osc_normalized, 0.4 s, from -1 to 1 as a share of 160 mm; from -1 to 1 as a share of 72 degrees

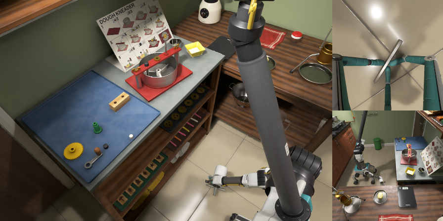R 444 -309 -20, 0 0 -100, 32 -95 0, 12, tips 0 -16 168, 9 6 168, -8 6 168. Base. Camera 287 346 1677, 42 -47 -78, -78 -63 -5

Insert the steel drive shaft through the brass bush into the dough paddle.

[0.000, 0.000, 0.000, 0.000, 0.000, 0.000, 0.96, 0.000, 0.000, 0.000, -0.019, -0.010, -0.003, 0.011, -0.011, 0.000, 0.000, 0.000, 0.000]
